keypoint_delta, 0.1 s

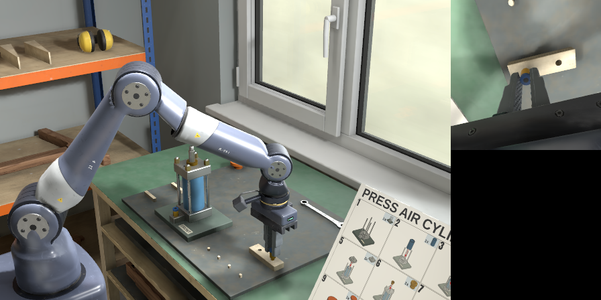R 96 768 1166, -1 100 0, -60 -1 80, 14. Base. Camera 826, -1 40 92, 100 2 0

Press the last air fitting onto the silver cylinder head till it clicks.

R487471512491500512508500489 B500500500
